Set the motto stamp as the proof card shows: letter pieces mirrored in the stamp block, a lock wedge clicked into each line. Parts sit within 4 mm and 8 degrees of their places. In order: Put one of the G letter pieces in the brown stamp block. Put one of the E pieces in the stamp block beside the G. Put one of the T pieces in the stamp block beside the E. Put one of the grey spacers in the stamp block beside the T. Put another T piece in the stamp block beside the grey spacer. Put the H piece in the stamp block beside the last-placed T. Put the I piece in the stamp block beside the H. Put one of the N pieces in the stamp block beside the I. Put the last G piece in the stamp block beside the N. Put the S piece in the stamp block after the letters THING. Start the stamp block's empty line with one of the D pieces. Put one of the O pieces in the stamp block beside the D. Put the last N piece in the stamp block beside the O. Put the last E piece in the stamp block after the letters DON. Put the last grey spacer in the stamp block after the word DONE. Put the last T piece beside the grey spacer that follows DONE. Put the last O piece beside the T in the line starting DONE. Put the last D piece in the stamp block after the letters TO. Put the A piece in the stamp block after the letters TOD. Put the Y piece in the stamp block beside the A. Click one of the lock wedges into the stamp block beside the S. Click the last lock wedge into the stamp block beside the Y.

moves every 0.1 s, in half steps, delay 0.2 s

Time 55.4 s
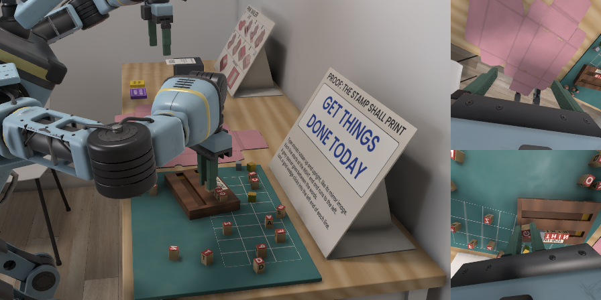C524 R489636508500600499451501587017e463585436 L452590617499600500542500409110e394568656

R492498559500598500500
R489500558500600500500
R490502560500600500500
R492502559500600500500
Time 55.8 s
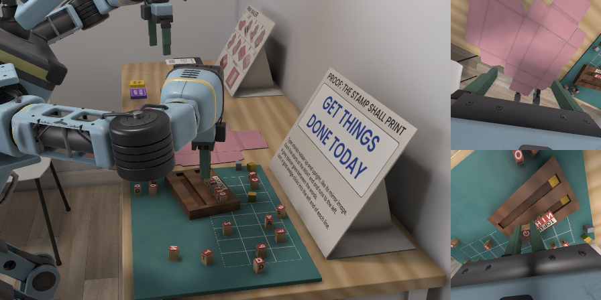C524 R487636521499600499524501597017e469584446 L452590617499600500542500409110e394568656

R491504557500600500500e519492550
R492506552502590499500e514492543
R493506539502564499500e510496531
R496506521501538502500
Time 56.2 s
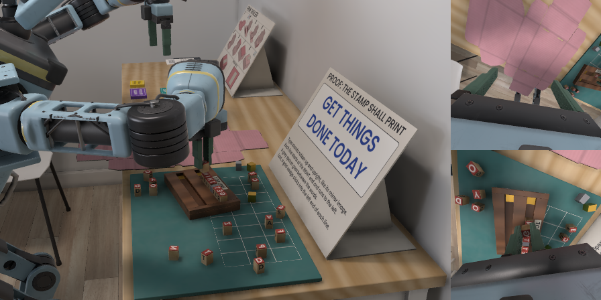C524 R485637533500600500583500556017e473583457 L452590617499600500542500409110e394568656

R498502508501518502500
R499500503500504500500
R500500500
hold
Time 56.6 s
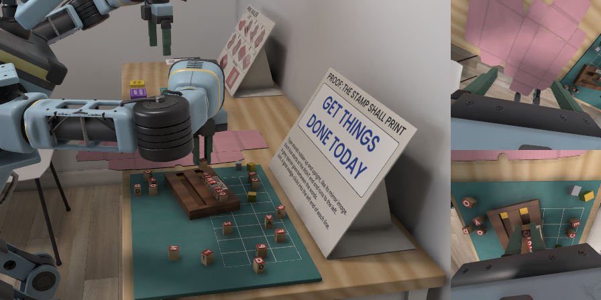C524 R485638536499600501592501540017e474583459 L452590617499600500542500409110e394568656

R500506500
R500522500501500497500
R501534497
R501532495
